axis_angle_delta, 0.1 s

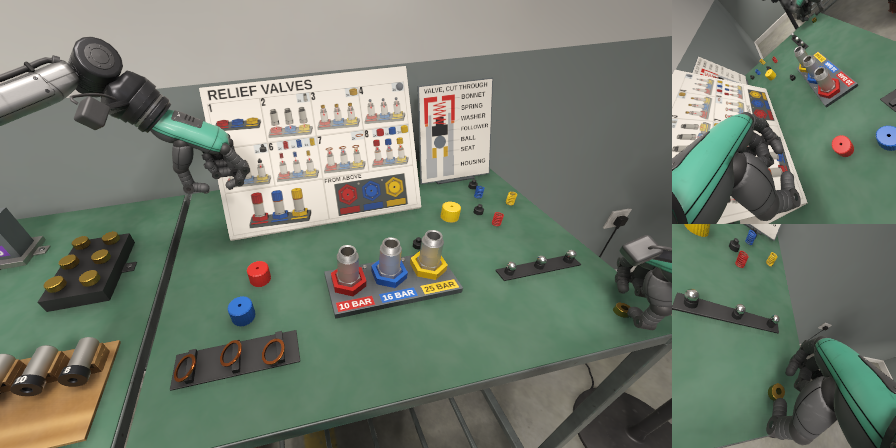R 570 -279 15, 0 0 -100, 100 -1 0, 18, tips 17 24 107, 17 70 107, 6 44 75, -10 40 67, -21 39 60. L 521 361 152, 0 0 -100, -51 86 0, 13, tips 17 -27 107, 17 -67 108, 6 -43 74, -10 -41 66, -22 -40 59. Base. Head 18 30. Camera 154 28 432, 74 26 -62, 30 -95 -5

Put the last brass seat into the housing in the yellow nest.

right position: 0.0 -0.1 -1.7; rotation: -0.09 -0.14 -0.99 0.2; gripper: 1.8; thumb: 0.0 0.0 -0.1; index: 0.0 0.0 0.0; middle: 0.0 0.0 0.0; ring: 0.0 0.0 0.0; little: 0.0 0.0 0.0
left position: 0.0 0.0 0.0; index: 0.0 0.0 0.0; middle: 0.0 0.0 -0.1; ring: 0.0 0.0 0.0; little: 0.0 0.0 0.0
base: 0.0 0.0 0.0
